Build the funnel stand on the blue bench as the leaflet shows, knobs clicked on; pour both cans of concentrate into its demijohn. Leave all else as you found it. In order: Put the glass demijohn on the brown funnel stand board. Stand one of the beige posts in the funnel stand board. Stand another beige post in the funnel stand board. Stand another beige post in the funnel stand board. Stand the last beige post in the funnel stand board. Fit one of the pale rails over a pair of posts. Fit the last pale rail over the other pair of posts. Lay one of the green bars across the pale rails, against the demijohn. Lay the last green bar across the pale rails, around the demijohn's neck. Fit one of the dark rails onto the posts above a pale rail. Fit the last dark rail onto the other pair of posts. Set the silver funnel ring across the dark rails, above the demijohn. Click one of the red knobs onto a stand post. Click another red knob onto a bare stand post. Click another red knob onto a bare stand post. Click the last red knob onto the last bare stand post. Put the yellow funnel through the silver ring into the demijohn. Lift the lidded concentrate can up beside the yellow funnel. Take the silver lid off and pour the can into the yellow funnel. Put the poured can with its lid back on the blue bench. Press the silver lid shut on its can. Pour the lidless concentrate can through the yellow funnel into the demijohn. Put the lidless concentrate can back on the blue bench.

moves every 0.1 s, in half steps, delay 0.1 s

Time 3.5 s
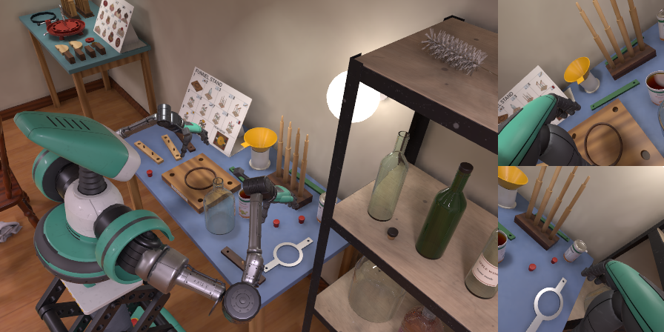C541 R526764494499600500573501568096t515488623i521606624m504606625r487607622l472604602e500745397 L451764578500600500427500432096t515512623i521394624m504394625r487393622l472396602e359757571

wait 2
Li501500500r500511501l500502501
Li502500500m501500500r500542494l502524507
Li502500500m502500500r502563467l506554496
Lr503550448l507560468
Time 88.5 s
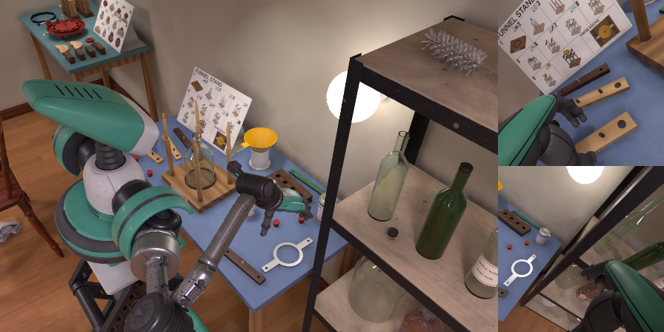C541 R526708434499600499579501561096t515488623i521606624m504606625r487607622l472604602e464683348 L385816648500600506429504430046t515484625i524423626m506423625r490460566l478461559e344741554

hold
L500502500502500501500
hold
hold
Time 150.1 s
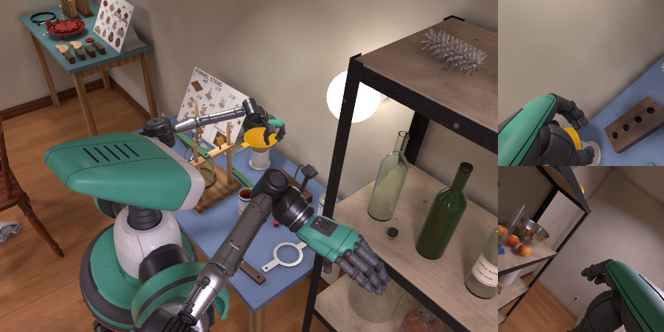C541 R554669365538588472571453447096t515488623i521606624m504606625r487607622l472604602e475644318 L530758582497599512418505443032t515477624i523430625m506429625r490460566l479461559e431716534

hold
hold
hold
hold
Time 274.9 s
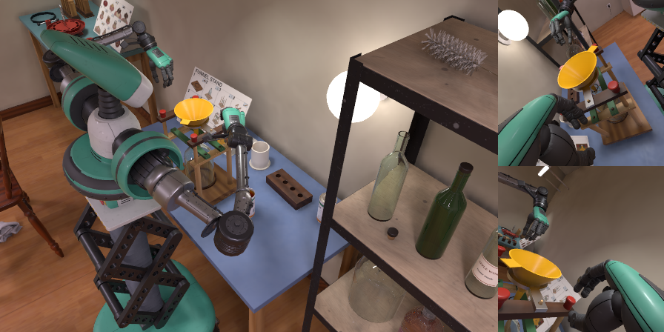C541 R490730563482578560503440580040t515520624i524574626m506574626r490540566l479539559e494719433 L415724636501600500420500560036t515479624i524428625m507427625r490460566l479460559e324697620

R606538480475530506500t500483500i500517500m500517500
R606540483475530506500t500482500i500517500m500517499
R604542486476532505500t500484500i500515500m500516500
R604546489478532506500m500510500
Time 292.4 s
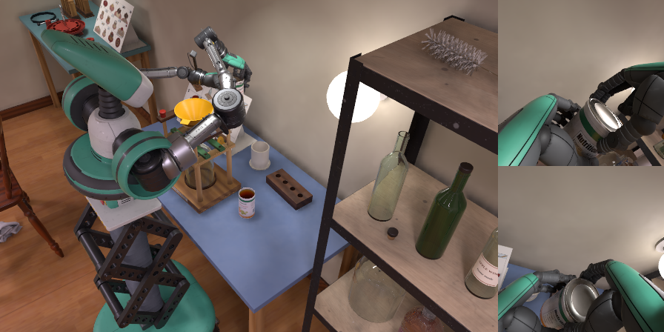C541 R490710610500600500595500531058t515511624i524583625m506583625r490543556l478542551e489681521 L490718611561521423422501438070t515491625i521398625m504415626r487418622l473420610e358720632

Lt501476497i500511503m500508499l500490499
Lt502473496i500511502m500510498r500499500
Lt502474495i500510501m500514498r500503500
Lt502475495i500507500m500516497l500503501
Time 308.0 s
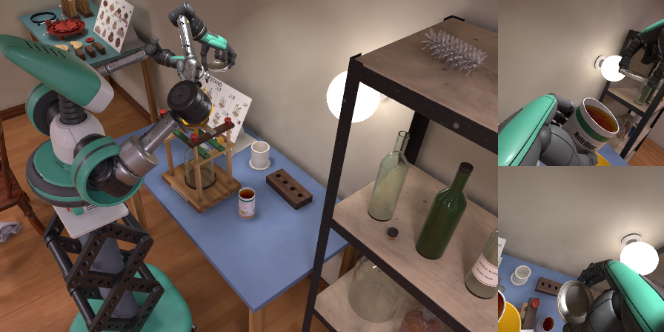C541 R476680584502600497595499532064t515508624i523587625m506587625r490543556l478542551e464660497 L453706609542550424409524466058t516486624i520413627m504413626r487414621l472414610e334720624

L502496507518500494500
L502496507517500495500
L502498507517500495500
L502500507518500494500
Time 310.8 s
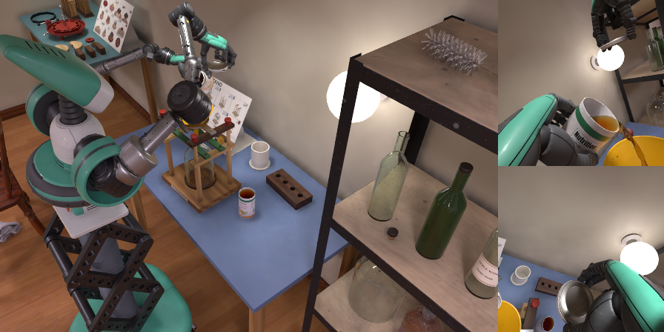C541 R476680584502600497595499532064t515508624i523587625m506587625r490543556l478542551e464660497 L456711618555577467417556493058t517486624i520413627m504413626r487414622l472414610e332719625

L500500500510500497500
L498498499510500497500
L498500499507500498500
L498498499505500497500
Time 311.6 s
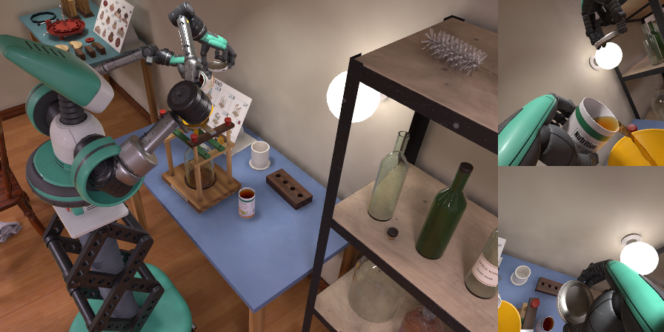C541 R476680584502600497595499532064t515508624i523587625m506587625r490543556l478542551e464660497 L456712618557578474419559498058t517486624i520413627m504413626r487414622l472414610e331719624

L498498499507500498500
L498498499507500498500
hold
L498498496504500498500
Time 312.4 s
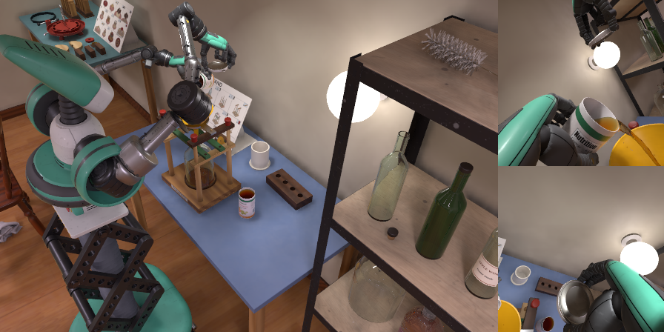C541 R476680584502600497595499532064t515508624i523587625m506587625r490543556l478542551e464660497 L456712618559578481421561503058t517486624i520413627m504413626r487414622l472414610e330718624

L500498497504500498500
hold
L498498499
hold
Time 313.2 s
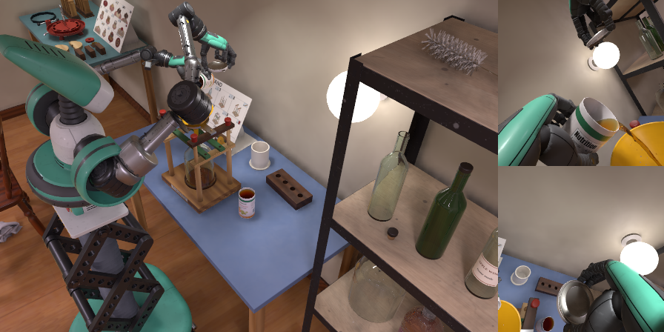C541 R476680584502600497595499532064t515508624i523587625m506587625r490543556l478542551e464660497 L456712618560578482421561504058t517486624i520413627m504413626r487414622l472414610e330718624

hold
L498498499503500500500
L500498497506500499500
L500498497507500498500
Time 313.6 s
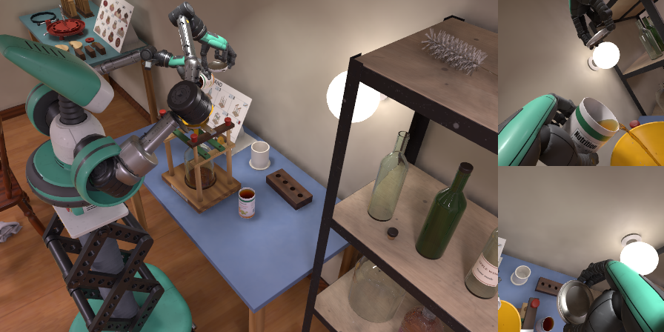C541 R476680584502600497595499532064t515508624i523587625m506587625r490543556l478542551e464660497 L456712618560578483421561505058t517486624i520413627m504413626r487414622l472414610e330718624

L500498497507502498500
L498500499507500498500
L498498499507500498500
L498500499507500498500
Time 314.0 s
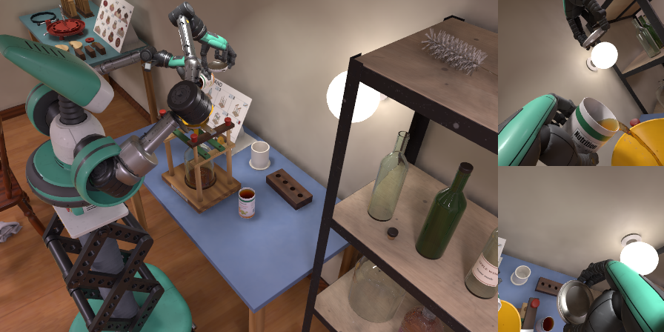C541 R476680584502600497595499532064t515508624i523587625m506587625r490543556l478542551e464660497 L456713618561578487422562508058t517486624i520413627m504413626r487414622l472414610e329718624

L498498499507500498500
L498500496506500499500
L498498496506500499500
L498500499507500498500
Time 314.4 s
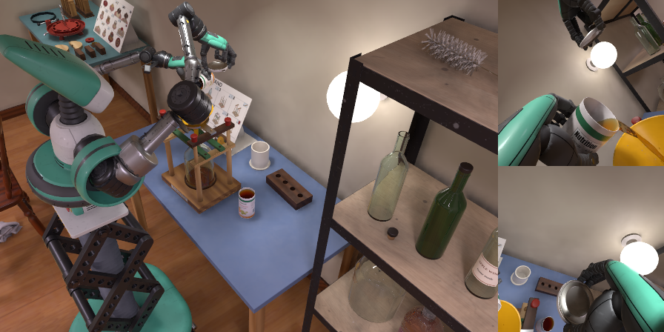C541 R476680584502600497595499532064t515508624i523587625m506587625r490543556l478542551e464660497 L456713617562578490423562511058t517486624i520413627m504413626r487414622l472414610e329718624

L498498499507500498500
L498500499507500498500
L500498497505500497500
L500500497505500497500
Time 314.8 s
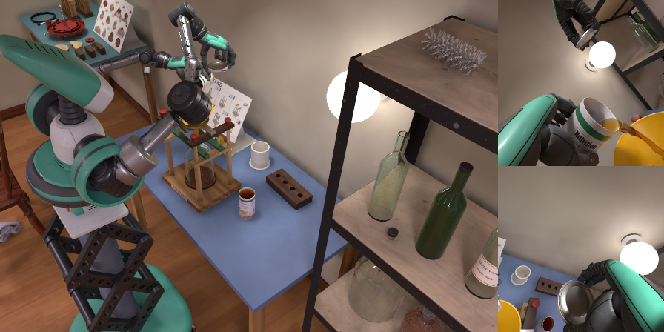C541 R476680584502600497595499532064t515508624i523587625m506587625r490543556l478542551e464660497 L456713618563577493424563514058t517486624i520413627m504413626r487414622l472414610e328718624

L498498496507500498500
L498498496507500498500
L498498496507500498500
L498498496507500498500
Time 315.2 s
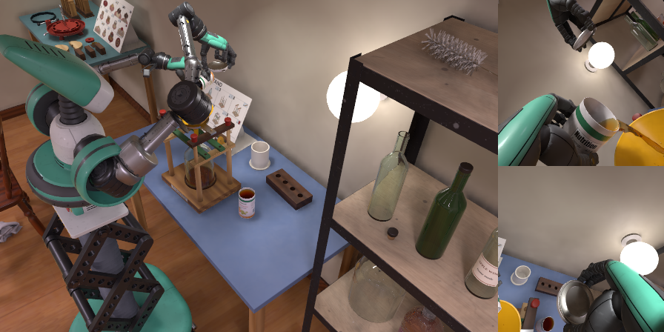C541 R476680584502600497595499532064t515508624i523587625m506587625r490543556l478542551e464660497 L456713617564576497425564516058t517486624i520413627m504413626r487414622l472414610e327718624

L498496496508500499500
L498496496508500499500
L498496496510500497500
L498496496508500496500
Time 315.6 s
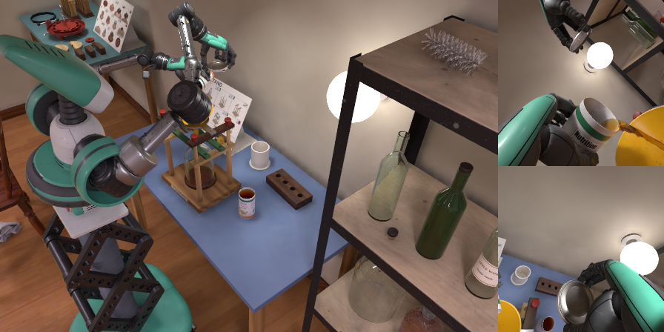C541 R476680584502600497595499532064t515508624i523587625m506587625r490543556l478542551e464660497 L456712617565576501425564520058t517486624i520413627m504413626r487414622l472414610e327717624

L498498496508500496500
L499496494507500498500
L498496493508502499500
L499496494510502497500
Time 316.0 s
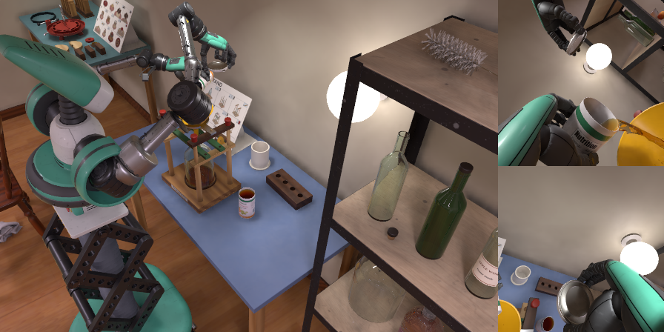C541 R476680584502600497595499532064t515508624i523587625m506587625r490543556l478542551e464660497 L456712616567574505427564523058t517486624i520413627m504413626r487414622l472414610e326717624

L498496496508500496500
L498496496508500496500
L498496496508500499500
L498498493508500499500
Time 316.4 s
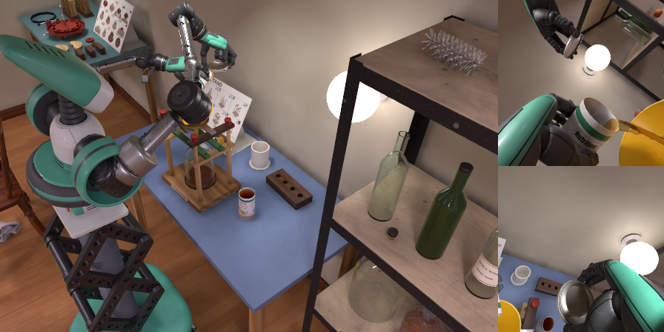C541 R476680584502600497595499532064t515508624i523587625m506587625r490543556l478542551e464660497 L455711615568573509428564527058t517486624i520413627m504413626r487414622l472414610e326717624

L498498493508500496500
L498498496508500496500
L498496496510500497500
L498496493510500497500e494492501
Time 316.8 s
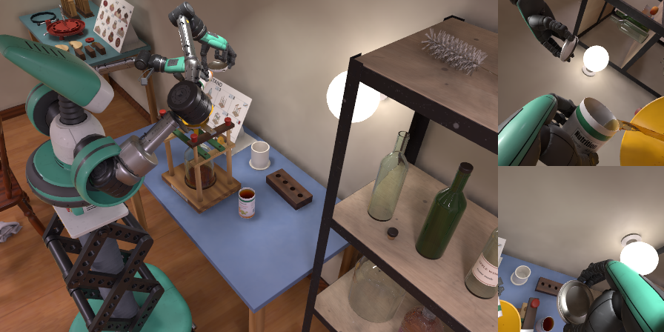C541 R476680584502600497595499532064t515508624i523587625m506587625r490543556l478542551e464660497 L455711615569571513429563531058t517486624i520413627m504413626r487414622l472414610e325717624

L497496490512500497500
L497496490515500494500
L497496488517500495500
L494496488517500495500
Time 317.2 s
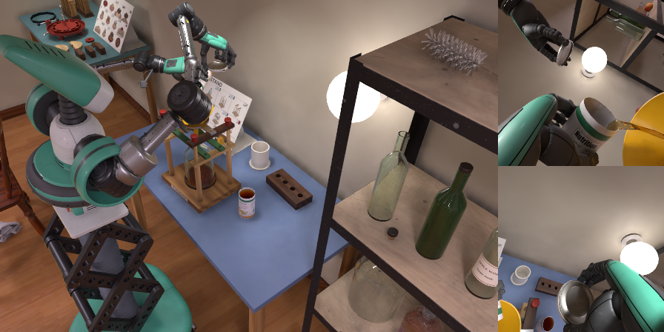C541 R476680584502600497595499532064t515508624i523587625m506587625r490543556l478542551e464660497 L455710613571567520431562537058t517486624i520413627m504413626r487414622l472414610e324716624

L496496489517500495500
L496496489517500495500
L497496490514500495500
L498498493508500496500
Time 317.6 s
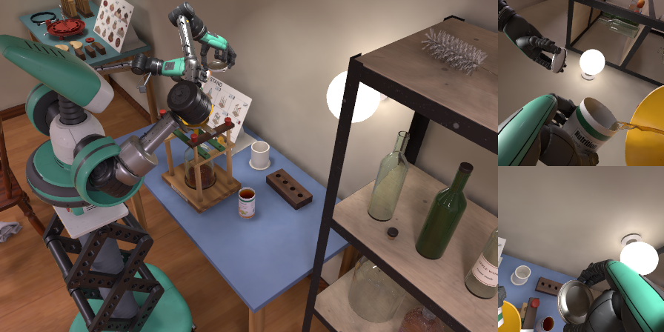C541 R476680584502600497595499532064t515508624i523587625m506587625r490543556l478542551e464660497 L454709611573562528433560544058t517486624i520413627m504413626r487414622l472414610e323716623

L500500497504500498500
Rt502512500m500495500
hold
hold
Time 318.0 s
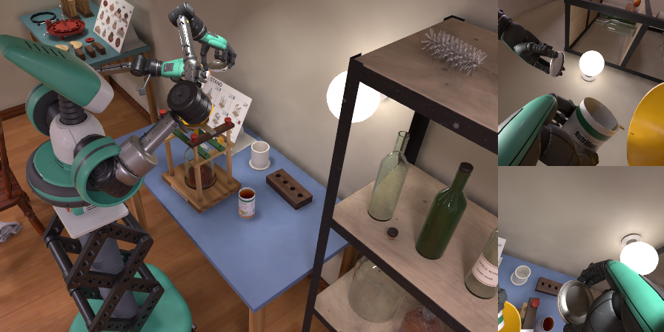C541 R476680584502600497595499532064t515508624i523587625m506587626r490543556l478542551e464660497 L454709611574561529434559546058t517486624i520413627m504413626r487414622l472414610e323716623

hold
hold
hold
hold
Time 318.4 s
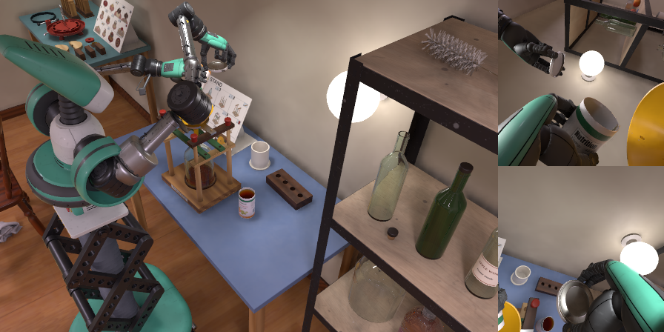C541 R476680584502600497595499532064t516508624i523588625m506587626r490543556l478542551e464660497 L454709611574561529434559545058t517486624i520413627m504413626r487414622l472414610e323716623

Rt500512499
L500498503497500500500
L502498507493500502500
L505498514485500506500
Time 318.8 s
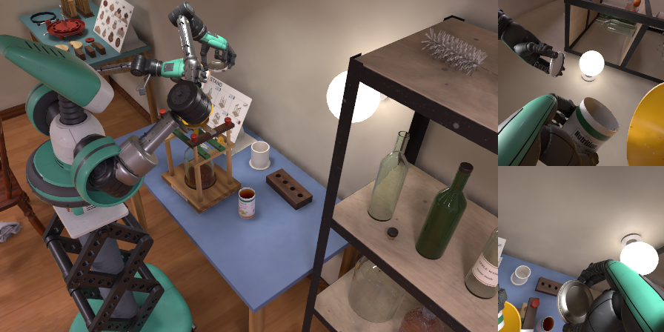C541 R476680584502600497595499532064t516508624i523588625m506587626r490543556l478542551e464660497 L454709611574562528433560544058t517486624i520413627m504413626r487414622l472414610e323716623

L506498522475500509500
L508498529469500511500
L510498533464500510500
L511498534463500512500
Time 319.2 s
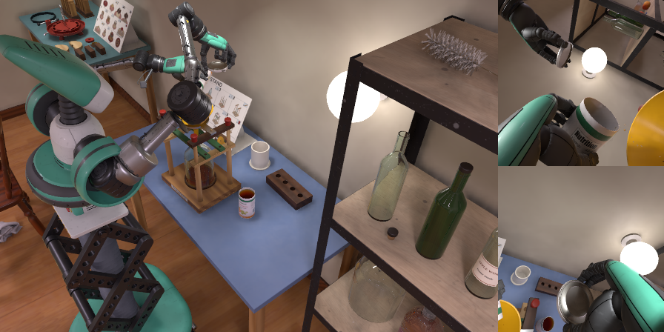C541 R476680584502600497595499532064t515508624i523588625m506587626r490543556l478542551e464660497 L455709615570570517430562534058t517486624i520413627m504413626r487414622l472414610e326716624

L511496534464500510500
L511498529470500509500
L507498521477500507500
Rt499512499i500493500 L503498512486500505500
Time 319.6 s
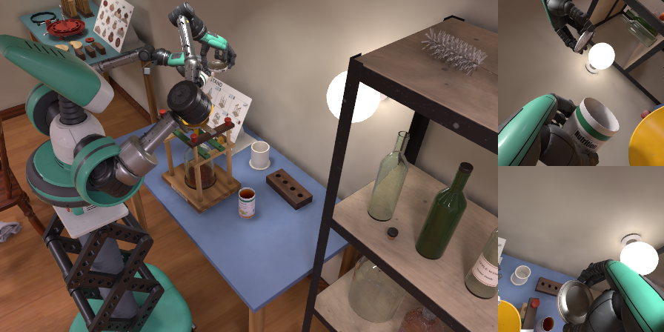C541 R476680584502600497595499532064t515508624i523588625m506587626r490543556l478542551e464660497 L457709621565576499425564519058t517486624i520413627m504413626r487414622l472414610e330717625

hold
hold
hold
hold
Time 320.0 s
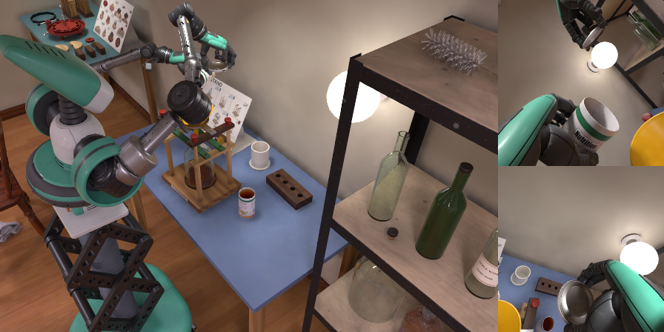C541 R476680584502600497595499532064t514508624i524587625m506587626r490543556l478542551e464660497 L457709622564577496425564517058t517486624i520413627m504413626r487414622l472414610e330717625

hold
hold
hold
Rt502512500 B505498500
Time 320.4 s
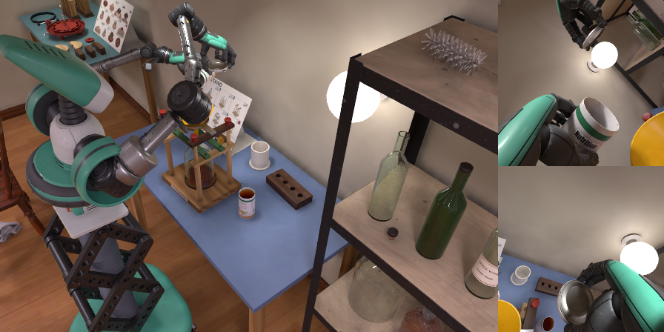C541 R476680584502600497595499532064t514508624i524587625m506587626r490543556l478542551e464660497 L457709622564577496425564517058t517486624i520413627m504413626r487414622l472414610e330717625

B513494500
B522489500
L512504504499500502500 B529486500
B534484500
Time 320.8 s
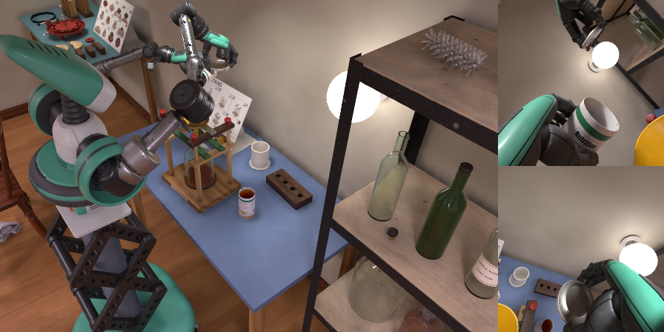C541 R482679585503600497595498532064t515508624i524587625m506587626r490543556l478542551e472660498 L463709623564576496425564517058t517486624i520413627m504413626r487414622l472414610e339717626

L507500501 B536483499
B534484499
B530486500
L494498498 B523489500
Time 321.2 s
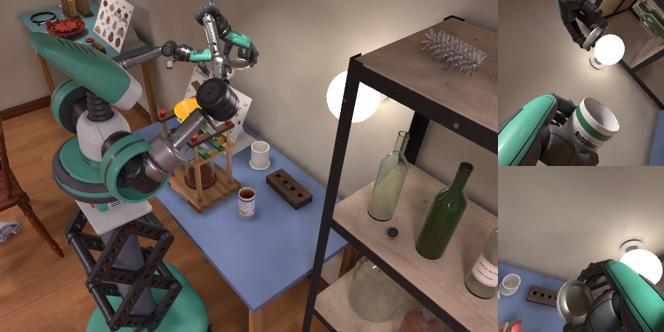C541 R500680589502600497595499532064t515508624i524587625m506587626r490543556l478542551e487660502 L481709627564577496424563517058t517486624i520413627m504413626r487414622l472414610e354717630

B515493500
hold
hold
hold
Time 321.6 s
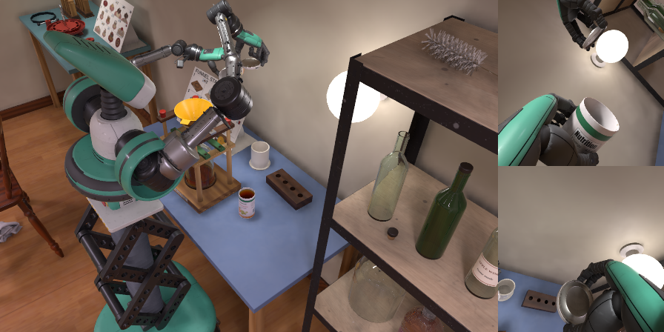C541 R504680590502600497595499532064t515508624i524587625m506587626r490543556l478542551e491660503 L485709628564577496425563517058t517486624i520413627m504413626r487414622l472414610e358717631

hold
hold
hold
hold
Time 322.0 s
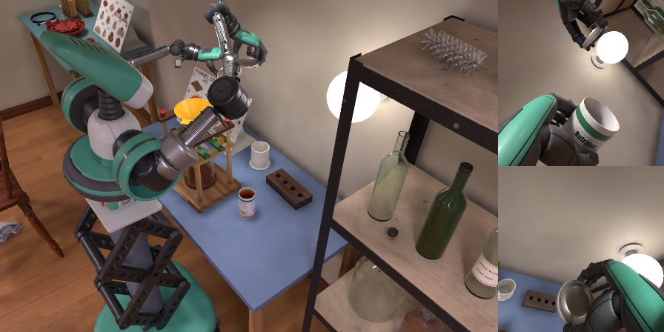C541 R503680590502600497595499532064t515508624i524587625m506587626r490543556l478542551e491660503 L485709628564577496425564517058t517486624i520413627m504413626r487414622l472414610e358717631

hold
hold
L498496499
hold
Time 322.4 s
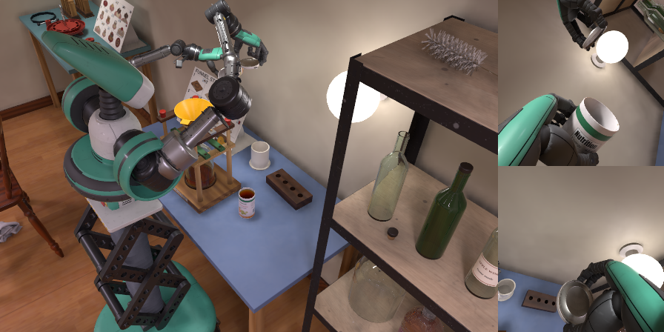C541 R503679590502600497595499532064t515508624i524587625m506587626r490543556l478542551e491660503 L484709628564577496425564517058t517486624i520413627m504413626r487414622l472414610e358717631

hold
L500500500
hold
L498500499497500500500
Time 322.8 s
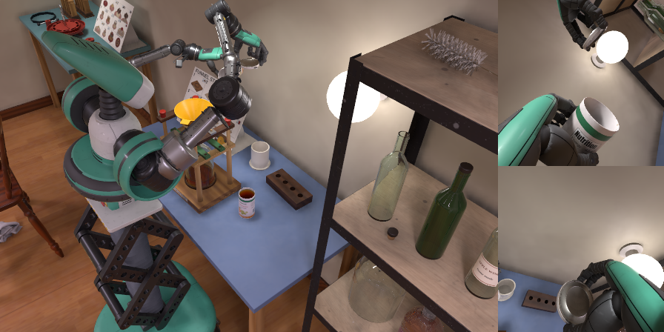C541 R504680590502600497595499532064t515508624i524587625m506587626r490543556l478542551e491660503 L485709628564577496425564517058t517486624i520413627m504413626r487414622l472414610e358717631

L501500496490498503500
L503502490482496504500
L507504485472494506500
L506506482467492507500
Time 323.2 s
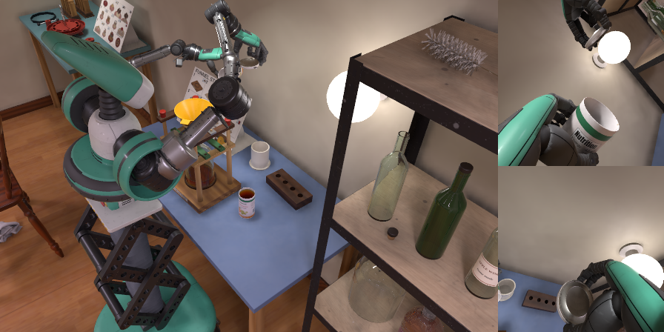C541 R503680590502600497595499532064t515508624i524587625m506587626r490543556l478542551e491660503 L485709627563577490423563510058t517486624i520413627m504413626r487414622l472414610e358717631

L506506482464492507500
L505508484464492507500
L507508485462492506500
L505508487462492506500
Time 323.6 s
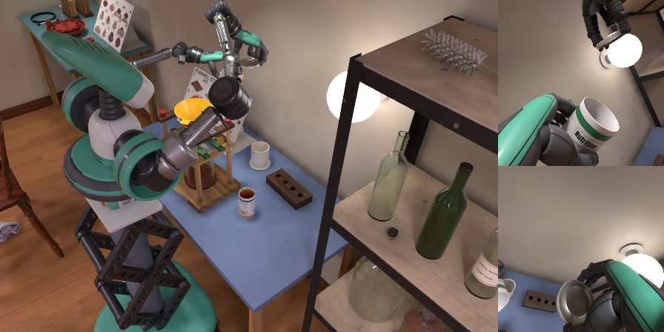C541 R503680590502600497595499532064t515508624i524587625m506587626r490543556l478542551e491660503 L486711623560576474420559490058t517486624i520413627m504413626r487414622l472414610e359718631

L505508487462492506500
L504508485462494506500
Rt502512499i498493500m501495499 L504508485462494506500
L505510487462494506500
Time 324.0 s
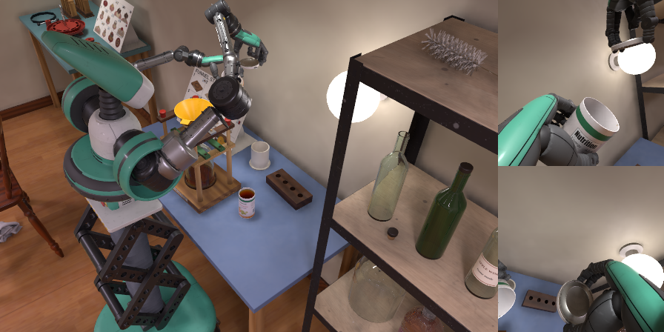C541 R503680590502600497595499532064t515508624i524587625m506587626r490543556l478542551e491660503 L487712619558568455419549469058t517486624i520413627m504413626r487414622l472414610e360720631

L504510488462494506500
L504510488461494505500
L504510488462494503500
R495502506 L503510487462494503500
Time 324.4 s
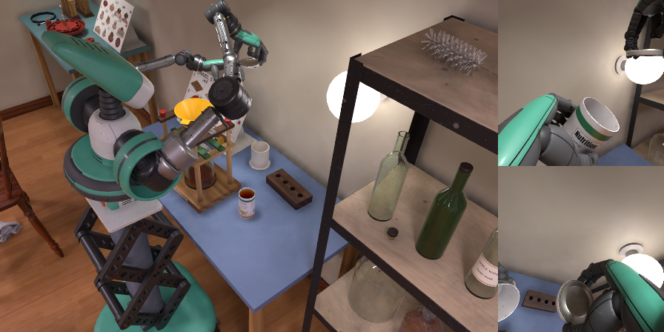C541 R503680590502600497595499532064t516508624i523588625m506587625r490543556l478542551e491660503 L488714616558555440419536454058t517486624i520413627m504413626r487414622l472414610e360722630

R484508523 L501510488464494504500e494502498
R470518545 L501510488462494506500e496502499
R454528568497500500500t499512500 L503510490461496505500e497506498
R449538582496500499500 L503514490461496505500
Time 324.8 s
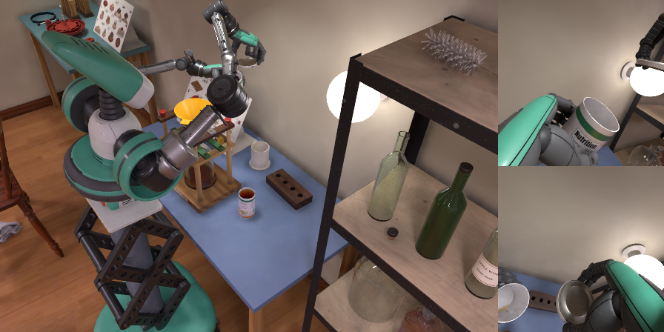C541 R500682596502600497595499532064t516508624i523588625m506587625r490543556l478542551e486661510 L489716613559542431420521444058t517486624i520413627m504413626r487414622l472414610e359723630

R450548583494500498500 L502512491462496503500
R459558569496500499500 L500512490466496504500
R474562543496500499500 L502506491472498503500
R490558520 L503504492483498502500
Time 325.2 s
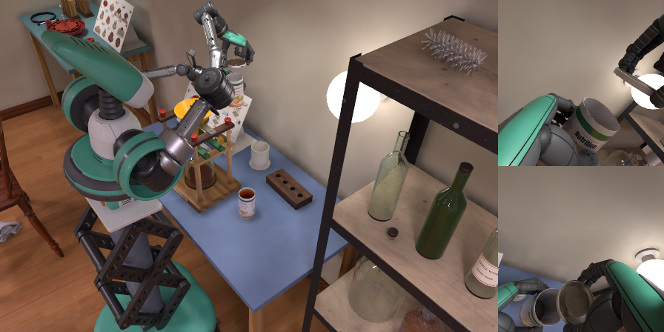C541 R490692611502600493595500532064t515508624i523587625m506587625r490543556l478542551e477666524 L489718611560525424421504439058t517486624i520413627m504413626r487414622l472414610e358725629

R498552503 L502502494492498501500
R500540497
R501520496500502500500
hold
